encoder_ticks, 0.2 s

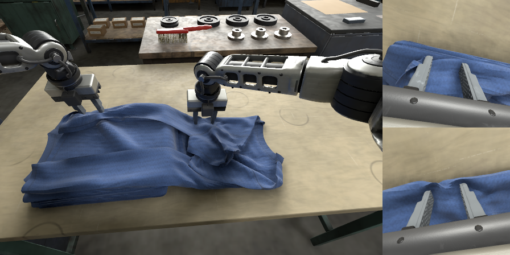R joints 81 13 -99 69 -101 72 57, 535 -43 819, 14 1 -99, 4 -100 0, 45. L joints 99 52 -115 89 -91 65 44, 522 305 877, 18 2 -98, 11 -99 1, 45. Torso joints 385. Base. Head 0 49. Camera 116 -1 1256, 66 0 -75, 0 -100 0
2975,2196,920,2838,902,2870,2696,45,3180,2634,741,3059,1014,2787,2552,45,385,0,0,2048,2048,2602

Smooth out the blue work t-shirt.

2972,2194,919,2834,901,2868,2694,45,3170,2633,740,3052,1019,2778,2546,45,384,0,0,2048,2048,2602
